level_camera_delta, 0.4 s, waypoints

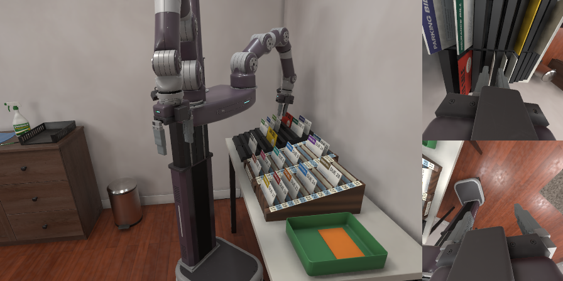R -116 277 683, 0 100 0, -64 0 -77, 94. L 416 460 1549, -18 98 -2, -98 -18 -7, 20. Base. Camera 671, -2 37 93, 100 5 0

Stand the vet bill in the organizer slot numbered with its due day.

R500500500500500500500 L491515577501500500500 B500500500
